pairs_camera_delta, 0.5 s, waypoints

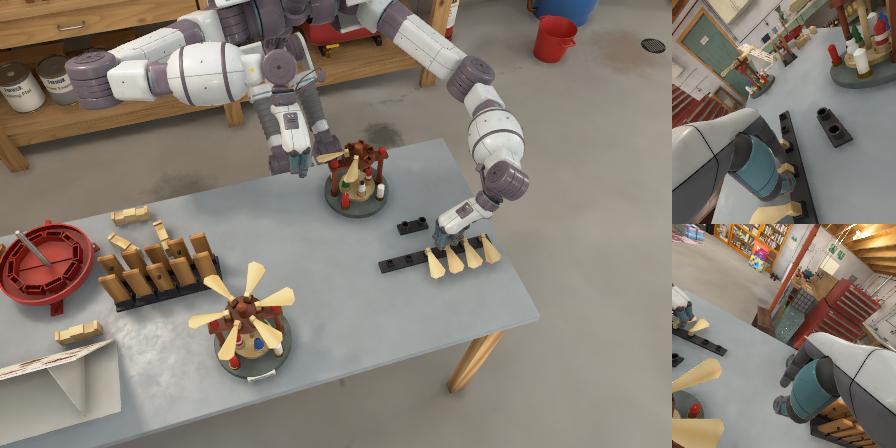R -92 -149 1331, 1 59 81, 15 80 -58, 7, tips 21 39 154, 23 78 155, 9 54 93. L 317 54 1465, -2 65 76, 91 -31 28, 8, tips 22 -37 153, 24 -77 155, 9 -54 93. Base. Camera 1299, 0 -55 -83

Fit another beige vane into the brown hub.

R: position x=+0 y=+0 z=+0 grip=-1 thumb thumb_x=+0 thumb_y=+0 thumb_z=+0 index index_x=-1 index_y=+0 index_z=-1 middle middle_x=+0 middle_y=+0 middle_z=+0 | L: position x=+0 y=+2 z=+3 grip=-8 thumb thumb_x=-1 thumb_y=-7 thumb_z=+0 index index_x=+0 index_y=+5 index_z=+0 middle middle_x=-1 middle_y=+0 middle_z=+0 | base forward=+0 left=+0 turn_left=+0.0
